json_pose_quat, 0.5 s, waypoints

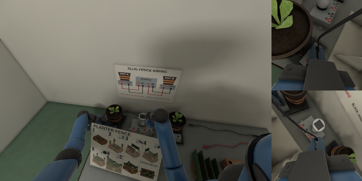R 514 -195 1050, 48 6 -87, 62 -72 30, 11. L 605 60 912, -6 -68 -73, -100 8 1, 10. Base. Camera 109 -19 1731, 70 -16 -69, -22 -98 0
{"right": {"position": [0.514, -0.195, 1.050], "rotation": [0.068, 0.896, 0.366, 0.243], "gripper": 0.011}, "left": {"position": [0.605, 0.060, 0.912], "rotation": [0.270, 0.632, -0.684, 0.245], "gripper": 0.010}, "base": [0.000, 0.000, 0.000]}

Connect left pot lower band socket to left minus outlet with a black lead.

{"right": {"position": [0.515, -0.195, 1.050], "gripper": 0.000}, "left": {"position": [0.608, 0.065, 0.920], "rotation": [0.263, 0.633, -0.687, 0.240], "gripper": 0.020}}
